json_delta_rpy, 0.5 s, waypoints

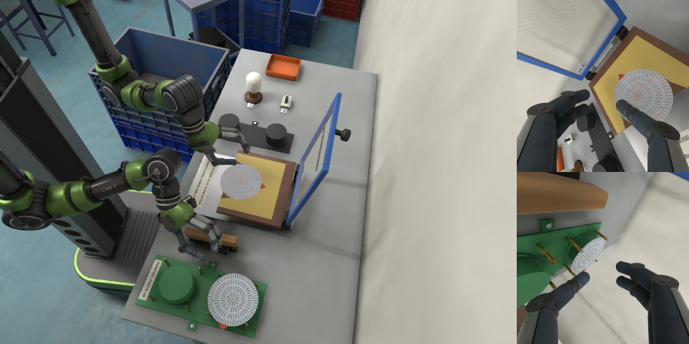R 477 -274 952, 73 -52 -44, 65 34 68, 37, tips 0 -28 145, 12 27 146, -12 26 146. L 515 -4 994, 76 6 -65, -56 -45 -69, 37, tips 0 27 145, 12 -27 147, -12 -27 146. Base. Camera 611 -550 1761, -3 54 -84, 99 10 3

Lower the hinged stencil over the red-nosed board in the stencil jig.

{"right": {"position": {"x": -24.4, "y": 36.2, "z": -10.8}, "rotation": {"roll": -11.3, "pitch": 19.6, "yaw": 26.1}, "thumb": {"thumb_x": 0.0, "thumb_y": -0.1, "thumb_z": 0.0}, "index": {"index_x": 0.0, "index_y": 0.1, "index_z": -0.1}, "middle": {"middle_x": 0.0, "middle_y": -0.7, "middle_z": -0.1}}, "left": {"position": {"x": 121.3, "y": -23.4, "z": 135.2}, "rotation": {"roll": -20.3, "pitch": 16.8, "yaw": 23.2}, "thumb": {"thumb_x": 0.0, "thumb_y": 0.1, "thumb_z": 0.0}, "index": {"index_x": 0.0, "index_y": 0.1, "index_z": 0.1}, "middle": {"middle_x": 0.0, "middle_y": 0.1, "middle_z": 0.1}}, "base": {"forward": 0.3, "left": -0.1, "turn_left": 0.0}}
